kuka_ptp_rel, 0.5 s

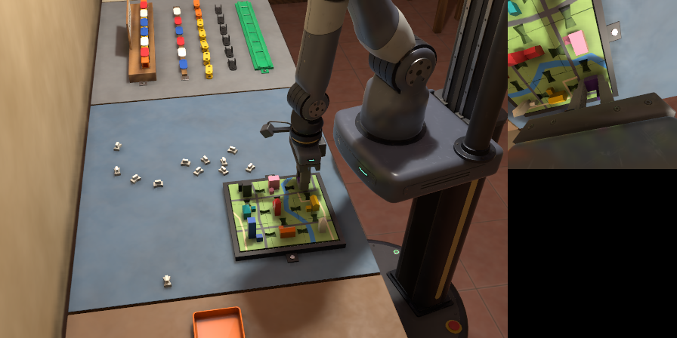R joints -3 40 132 -2 8 17, 288 14 882, 0 0 -100, -21 -98 0, 23. Torso joints 589. Base. Camera 753 916 1768, -27 -71 -64, -93 36 -1

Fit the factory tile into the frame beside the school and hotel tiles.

PTP_REL {A1 -0.14, A2 -0.69, A3 0.19, A4 0.12, A5 0.51, A6 0.01}
GRIP(0.0)
